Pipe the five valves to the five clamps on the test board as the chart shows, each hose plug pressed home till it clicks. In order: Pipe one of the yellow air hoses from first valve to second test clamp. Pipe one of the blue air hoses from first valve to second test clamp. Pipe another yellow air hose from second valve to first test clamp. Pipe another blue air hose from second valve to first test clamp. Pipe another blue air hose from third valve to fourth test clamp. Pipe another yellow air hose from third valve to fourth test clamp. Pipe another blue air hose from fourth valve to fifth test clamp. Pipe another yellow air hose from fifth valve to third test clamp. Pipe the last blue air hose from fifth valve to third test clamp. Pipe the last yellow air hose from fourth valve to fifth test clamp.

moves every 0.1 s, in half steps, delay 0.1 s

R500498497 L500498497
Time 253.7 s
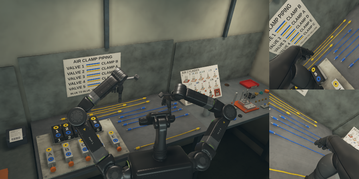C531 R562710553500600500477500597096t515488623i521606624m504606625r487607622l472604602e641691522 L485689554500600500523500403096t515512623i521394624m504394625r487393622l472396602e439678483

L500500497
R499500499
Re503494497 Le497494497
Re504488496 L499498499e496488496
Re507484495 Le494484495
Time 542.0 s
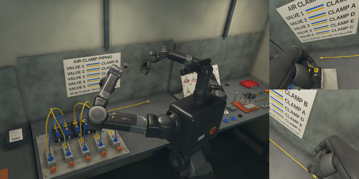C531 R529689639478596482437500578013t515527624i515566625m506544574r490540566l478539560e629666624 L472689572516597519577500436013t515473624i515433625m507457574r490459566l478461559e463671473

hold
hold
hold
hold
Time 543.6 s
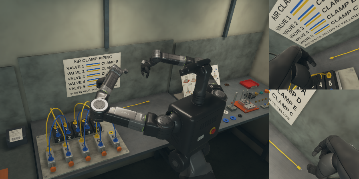C531 R532700644509600504442502582013t515527624i515566625m506544574r490540566l478539560e621664623 L460701583488599494567504426013t515473624i515433625m507457574r490459566l478461559e465670490

R509534516520506472500 L472536537477512528500e513498552
R509532516520506472500 L471536538477512528500e514500550
R508534518521506471500 L471534538479512529500e517500553
R509536516521504471500e458500487 L471536536479512527500
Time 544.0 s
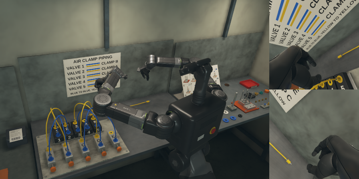C531 R534707649530594516446502584013t515527624i515566625m506544574r490540566l478539560e614663621 L452708591468593480560503420013t515473624i515433625m507457574r490459566l478461559e468670501

R509538516520504472500 L472536534479512527500
R510538519521506473500 L473540533482512527500
R512554519521506471500 L473550533482512527500
R511570521520506469500 L472566534483510525500
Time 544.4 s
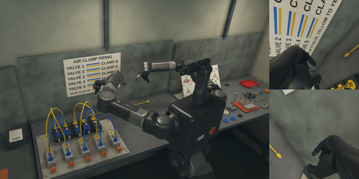C531 R536716654549583528450501586013t515527624i515566625m506544574r490540566l478539560e605664619 L445717598449581471552502415013t515473624i515433625m507457574r490459566l478461559e471672511

R511584521518504471500 L471580536484510524500
R512594519517504475500e457556485 L473592533487510523500
R514598518513504479500e458558484 L477598528490510520500
R512600516510504482500e461566481 L479600527491508519500
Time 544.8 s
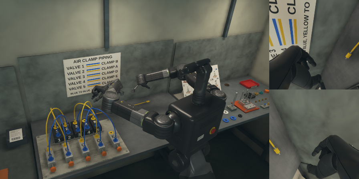C531 R539734658566567535453500588013t515527624i515566625m506544574r490540566l478539560e596674616 L439734605434567466546500411013t515473624i515433625m507457574r490459566l478461559e476681521

R511598515509502484500e463570478 L480598525492508517500
R508580512509502487500 L484582521494508516500
R506558508507502490500 L489560515496506510500
R506528503504500496500 L495528506500502506500
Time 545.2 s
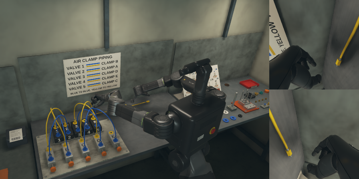C531 R541752662573557537455500589013t515527624i515566625m506544574r490540566l478539560e588687612 L434752610425557466541499409013t515473624i515433625m507457574r490459566l478461559e484693530

L500508500
hold
R501498499
hold
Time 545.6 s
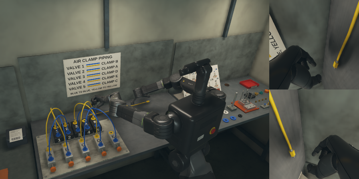C531 R542754662574556538455500589013t515527624i515566625m506544574r490540566l478539560e587690611 L434754611424556466541500409013t515473624i515433625m507457574r490459566l478461559e486696532

hold
R500520500500502500500 L501522499500498500500
R499544501501504501500 L503544500501494501500
R499558501501504501500e480560474 L503558500501494501500
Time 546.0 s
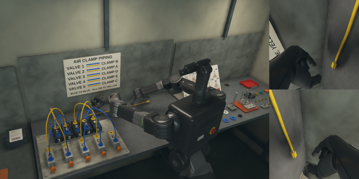C531 R541757662574556537456500590013t515527624i515566625m506544574r490540566l478539560e586692610 L433758611425556466542500409013t515473624i515433625m507457574r490459566l478461559e487697532

R500554503501504501500e481558473 L500554500501496501500
R503548500 L501546499501498501500
R501538499501500501500 L503538497
R501528499 L503528497
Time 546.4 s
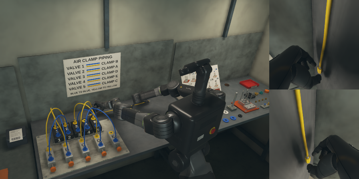C531 R541769663575556535458499591013t515527624i515566625m506544574r490540566l478539560e583702605 L433769611425556464544501410013t515473624i515433625m507457574r490459566l478461559e494706536

R501520499 L503520497
L503512497
Rt502500500
Rt503500500 Lt503500501i501501500
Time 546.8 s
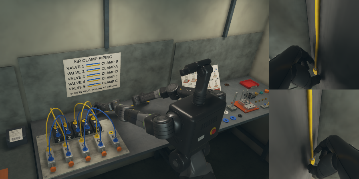C531 R541771663575556536458498591013t513528624i515567625m506544574r490540566l478539560e581706602 L433771611425555464544502410013t513472624i515433625m507456574r490459566l478461559e498710538

hold
Li501501500
Rt502505500i500496500 L503510497t503495500i501505500
R503506497 L503508497t502494500
R503504497 L503506497t502493500
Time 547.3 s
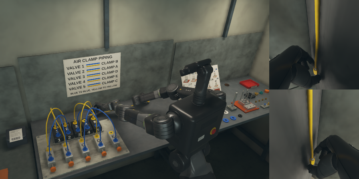C531 R541771663575556536458498591012t513528624i515566625m506544574r490540566l478539560e581706602 L433771611425555464544503410012t513471625i515433626m507456574r490459566l478461559e499710538

Rt502505500i501494500 L501504496t502494500i501507500
R504504498i501494500 L501504496t502494500
Rt502505500i501493500 Lt502494500i501508500
R505502497t501505500i501492499 L501502496t501494500i501510499
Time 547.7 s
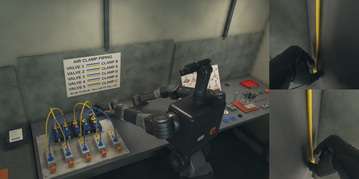C531 R541771663575556536458498591006t514533624i515564626m506544574r490540566l478539560e581706602 L433771612425555465544502410004t514465625i515436627m507456574r490459566l478461559e498709538

Rt501505500i501491499 Lt502493498i502511497
Rt502505498i502489497 Lt503481492i504523491m500500498r500500497l501499498
Rt503518493i504478492m500500498r500500498l501501498 L503502494t505470485i507533484m500500497
Rt504529486i506467484m500500497r500500497 Lt505466483i507535482r500500497l501499497
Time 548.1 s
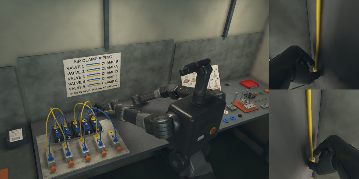C531 R541771663575556536458498591003t514535625i515561627m506544574r490540566l478539560e582705603 L433771612425555464544502410001t514463625i515438626m507456573r490459565l479461558e498709538

Rt505533484i507465482m500500497l501500497 Li507535482m500500497r500500497
R503504497m500500497r500500497l501500497 Lm500500497r500500497l500500498
Rt504531485m500500497r500500497 Lm500500497r500500497l500500498
Rm500500497r500500497l500500498 Lm500500497r500500497l500500498
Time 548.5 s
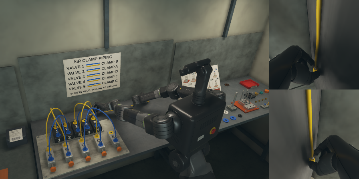C531 R541771663575556536458498591000t515537624i515560626m506544570r490540562l479539556e582705603 L433771611425556464544502410000t514462624i515439626m507456569r490460561l479460555e497709537

Rm500500497r500500497l500500498
Lm500500497r500499497l500499498
R503502497m500500497r500501497l500501498 L503498497
R504488496496500499500 L503486497497500497500m500500497r500499498l500499498
R504474496494500500500 L504470498497500495500
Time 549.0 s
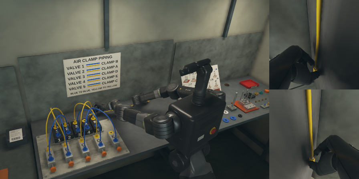C531 R541771663575556536458498591000t515537624i515560626m507545566r490541558l479540553e582705603 L433771611425556464544502410000t515462624i515439626m507456565r490459558l479459552e497709537

R509454492493500507500t503528487i506469485m500500497r500501498l500501498 L503450500501504490500t503470486i506532485m500499498r499499498
R513440485491498516500t501521492i504476490 L506440500508508483500t502478491i504524490l500499499
R521426479487498523500t500516494i503481493 L508428500511510475500t501484494i503517494m500499498
R525420475485498529500t501519493i503478491m500501499r499501499l500501499e580428558 L511420499511512470500t501481493i502521492m500500499r500499499
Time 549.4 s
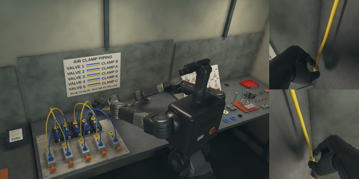C531 R542762661570563534457500590001t515536624i518560626m507545563r490542556l478541551e588698610 L434762612429563468541500409000t515462624i519439626m507455563r490458556l478458551e489702533

R527418473483498531500t502523491i503475489r499502499e585432549 L513418501512512468500t502477491i501524490
R527420470483498531500t503527488i506472487e583444539 L516420501514512467500t503474488i504527488r500499500
R525426469483496531500t503530486i506469485r500501500e582456531 L520426502512514465500t503470486i506530486
R525428469483496531500t504533484i507467483e581460524 L520428502511514467500t502474488i505527488
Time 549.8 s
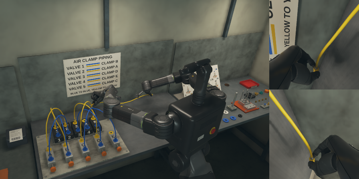C531 R547747655553580527454500589001t515536624i516559626m507545562r490543555l478542550e606684621 L437746612444580480532499405000t515463624i515440626m507455562r490457556l478458551e478691523

R527430467482498529500 L524432500511512467500t502476489i505525489
R525434466480498531500 L527436500509512465500t502479491i504522491
R525436466480498531500 L527436500509514465500t501484494i503517494
R525440466482496529500 L528440498508514467500e492478488
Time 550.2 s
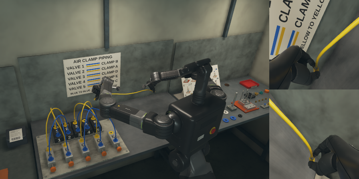C531 R551733648533593518452500588001t515537624i516559626m507545562r490543556l478542550e623677625 L443733614463593491523499403000t515463624i516440626m507455562r490457556l478458551e474685517

R524444468482496529500 L531446498507512466500
R522448466482496529500 L531446498507512466500
R522452466482498529500 L534452498505514464500
R521456465482498529500t502529486i506469485 L534456498504512466500
